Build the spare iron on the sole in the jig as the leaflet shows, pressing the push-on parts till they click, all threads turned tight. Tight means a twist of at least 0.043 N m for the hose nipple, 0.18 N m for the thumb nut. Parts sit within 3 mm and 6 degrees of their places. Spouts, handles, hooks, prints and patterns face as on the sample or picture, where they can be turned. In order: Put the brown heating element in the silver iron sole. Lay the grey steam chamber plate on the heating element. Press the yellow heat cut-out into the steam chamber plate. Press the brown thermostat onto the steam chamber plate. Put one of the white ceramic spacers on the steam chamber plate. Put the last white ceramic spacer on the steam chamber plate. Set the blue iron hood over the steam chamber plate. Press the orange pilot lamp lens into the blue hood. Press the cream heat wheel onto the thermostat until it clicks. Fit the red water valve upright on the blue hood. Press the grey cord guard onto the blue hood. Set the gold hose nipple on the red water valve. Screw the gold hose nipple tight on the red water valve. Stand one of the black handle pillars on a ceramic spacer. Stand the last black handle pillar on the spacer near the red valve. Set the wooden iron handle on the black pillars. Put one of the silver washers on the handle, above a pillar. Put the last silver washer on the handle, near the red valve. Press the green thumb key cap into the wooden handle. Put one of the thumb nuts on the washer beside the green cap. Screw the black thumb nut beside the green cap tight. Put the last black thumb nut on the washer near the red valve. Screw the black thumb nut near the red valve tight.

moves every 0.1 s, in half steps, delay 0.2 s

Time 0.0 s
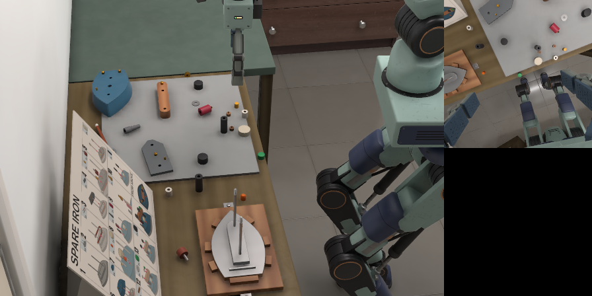C542 R509730586500600500499500600138e591634603

hold
B505500500
B518500500
B534500500
B544500501
B546500501
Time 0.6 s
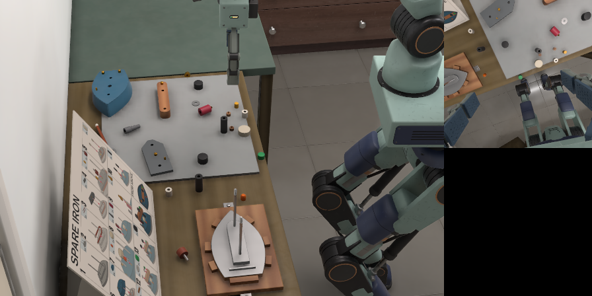C542 R502730586499600500499500600138e584634603

B539500501
B525500500
hold
hold
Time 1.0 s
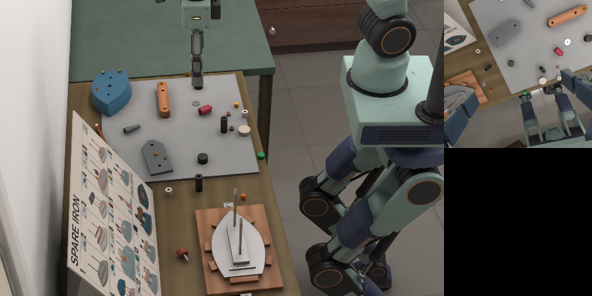C542 R484731586500600500499500600138e567634602

hold
hold
hold
hold
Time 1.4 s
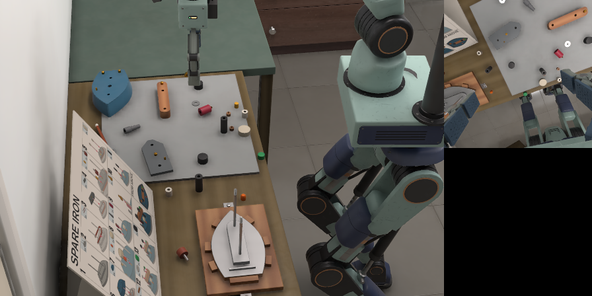C542 R485730586500600500499500600138e567634602

R492508501500506500500
R480518504500512500500
R462534506500520500500
R450546507500528498500
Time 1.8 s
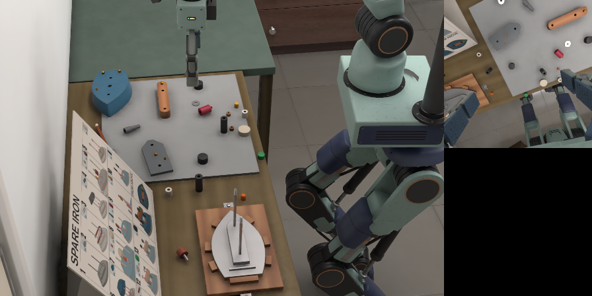C542 R483732586500600500503500600138e565635602

R440554508498534498500
R435556510498536500460
R437556510500536500460
R437560510500536500460
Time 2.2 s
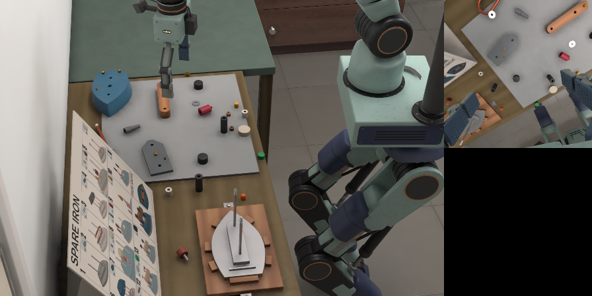C542 R471743588501600499526500596138e551641599

R437560510500536500460
R437556510500536500460
R436556508500536500460
R435558508500536502460
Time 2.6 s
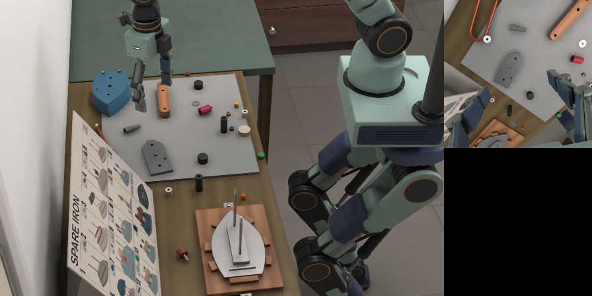C542 R457756590503600499552499586089e536652596

R436558508498536502460
R437558510500538500460
R437556510500536500471
R437558510500536500500
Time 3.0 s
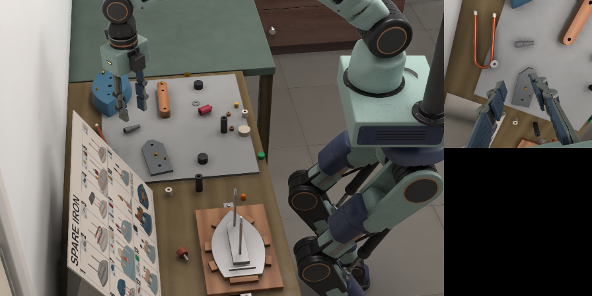C542 R443768592503600498573499568031e522666595

R441554510500534500500
R444552507500532500500
R458538506500524500500
R472522505500516502500
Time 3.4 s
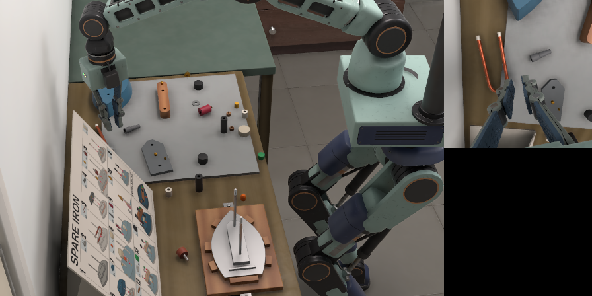C542 R430780594504600498588497547017e511685596

R486508501
hold
R500500500
hold
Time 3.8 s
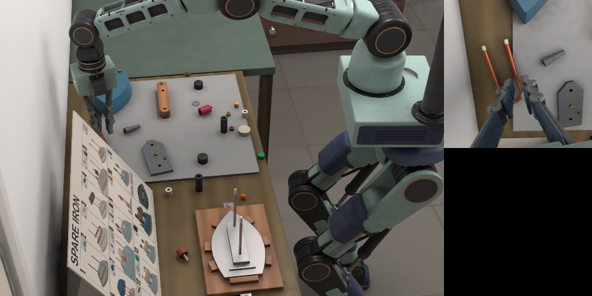C542 R426783594503600498591498540017e509691597

R500502500
R498510498
R498520498
R498532500
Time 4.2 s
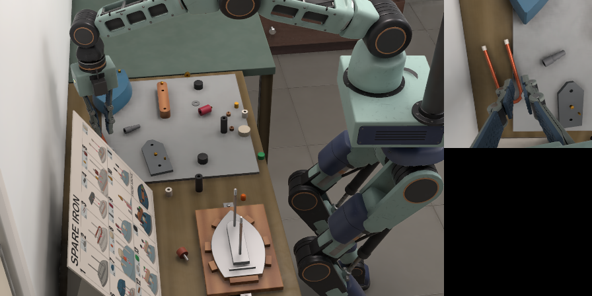C542 R426784594503600498591498541017e509691596

R498536500
R498528500
R500516500
R500506500
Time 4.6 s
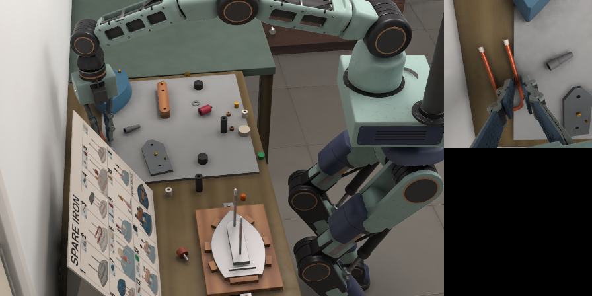C542 R426791594503600498591498541017e507695596

hold
hold
R500500500500502500483
hold
hold
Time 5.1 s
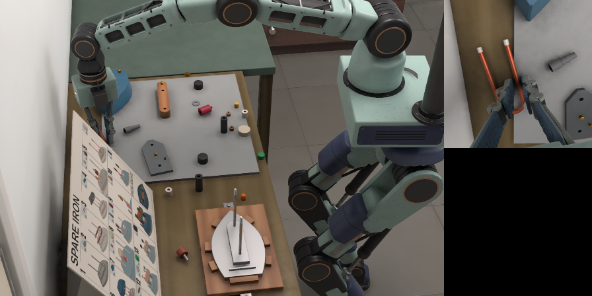C542 R426792594503600498591498541017e507695596

hold
hold
hold
hold
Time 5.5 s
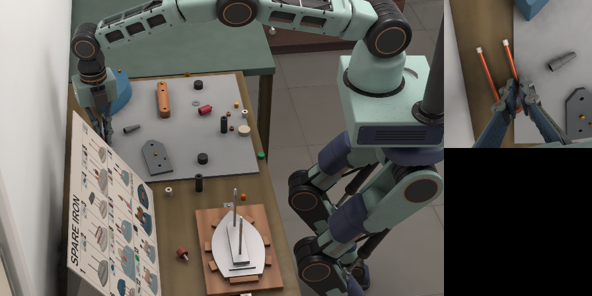C542 R426792594503600498592498540007e507695596

hold
R498498500
R496498502
R492498505
R490496505
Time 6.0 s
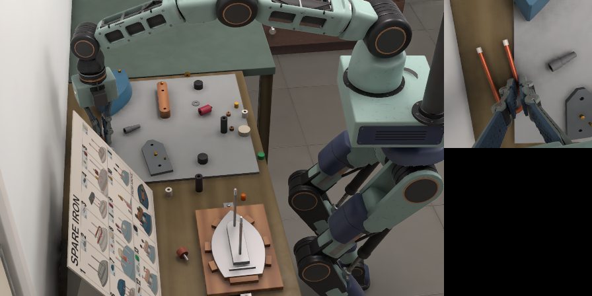C542 R425791594503600498592498540007e507696597

R490486503500498500500
R498476504
R521470508498492502500
R547470510498486502500
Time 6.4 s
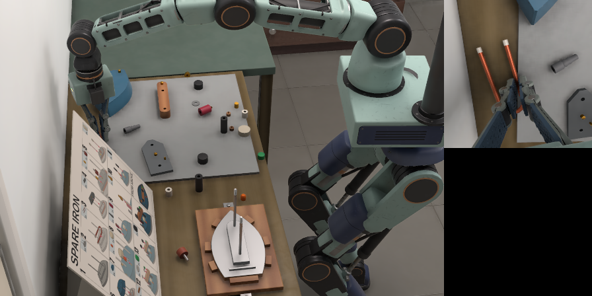C542 R424789595503600498591498541007e507697597

R576478513498478502500
R596488517498472502500
R606494518498470502500
R608496520498468502500
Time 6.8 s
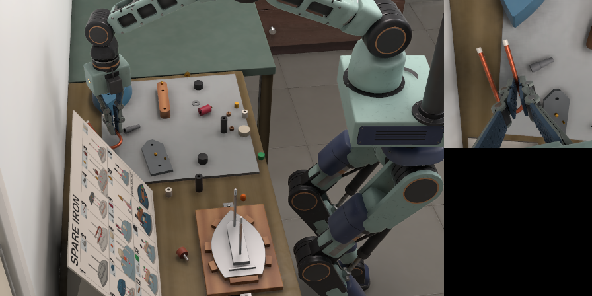C542 R439784598501600496584502554007e516674598

R608498520498468500500
R606496520498470500500
R607496522498470502500
R604498520498470502500
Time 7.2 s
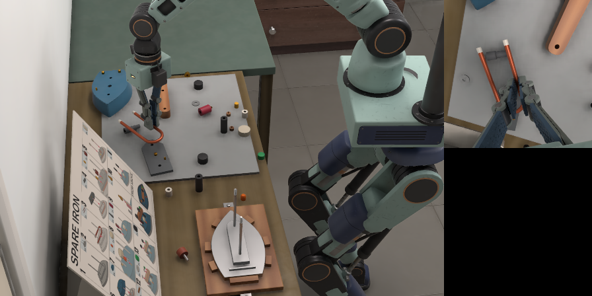C542 R462783602499600495569505573007e529657602

R594504517498472500500
R582512516500476500500
R555522511500484500500
R531532505500492500500
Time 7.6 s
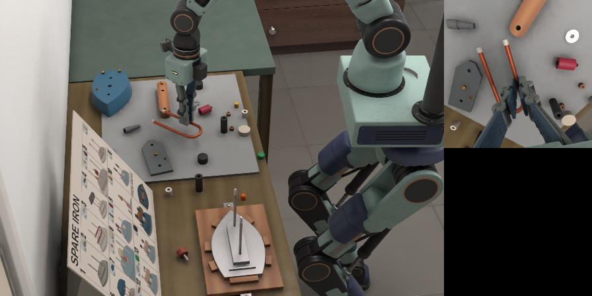C542 R482784606497600493552507585007e540647607

R510532501
R502526500
R500518500
R498510500498500500510
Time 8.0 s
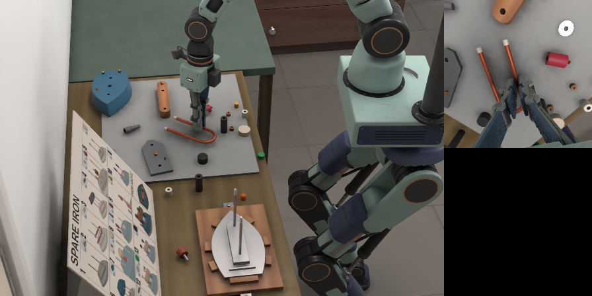C542 R486791607498600493549507587007e538649608

R500502500500500500508
hold
R500502500
hold
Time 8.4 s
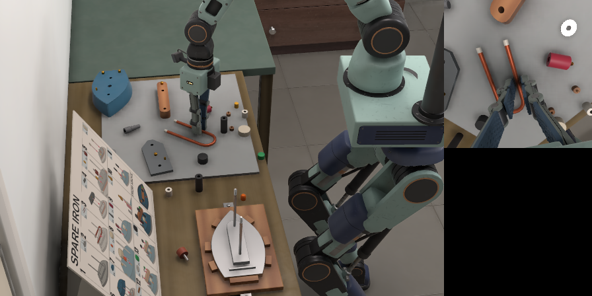C542 R486792607497600493549507587015e537649609

hold
R500496500
R498490500
R496478496
R491470493502500498540
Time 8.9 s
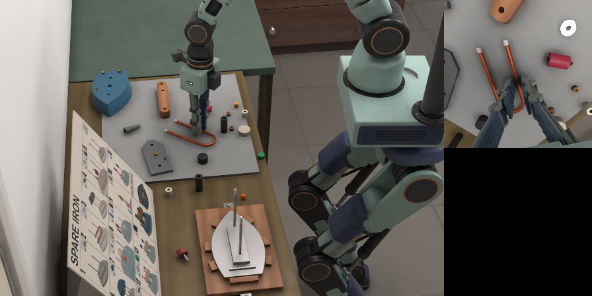C542 R486791607498600493549507587015e538649608

R487468487506500497540
R482472482510500497540
R482480484508500497540
R487486485506500497531
